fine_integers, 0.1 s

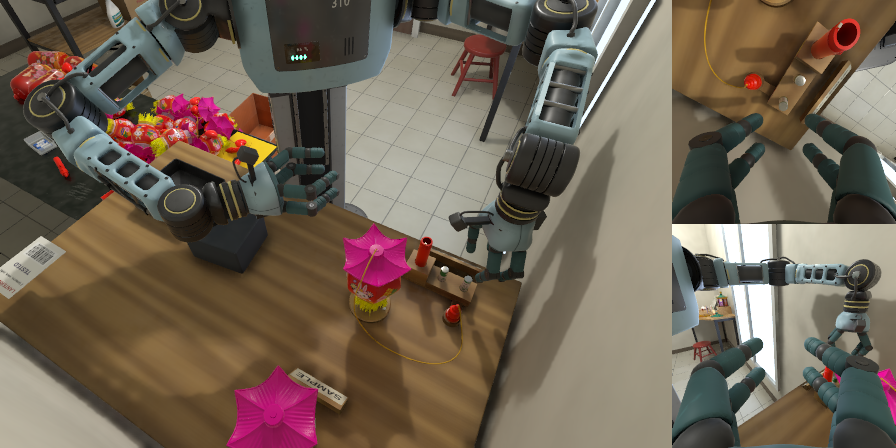R 402 -69 1031, -14 99 -1, 99 14 0, 42, tips 19 -29 131, 19 29 131, -19 29 131, -19 -29 131. L 567 176 915, -1 0 -100, -98 21 1, 42, tips 19 29 131, 19 -29 131, -19 -29 131, -19 30 131. Base. Camera 849 -162 1465, -61 15 -78, 26 97 -1
40239,-6883,103087,-11081,-12771,-11024,4193,1867,-2924,13121,1857,2889,13106,-1857,2936,13109,-1857,-2947,13118,56656,17593,91523,19675,-24397,-39,4248,1857,2921,13133,1857,-2947,13119,-1857,-2950,13119,-1857,2956,13117,0,0,0

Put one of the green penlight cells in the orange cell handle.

40200,-6865,103102,-11046,-12737,-11059,4213,1867,-2898,13123,1857,2929,13111,-1857,2990,13143,-1857,-3005,13152,56873,17801,91363,19337,-24725,-48,4261,1857,2942,13136,1857,-2982,13124,-1857,-2982,13124,-1857,2990,13122,1,22,3
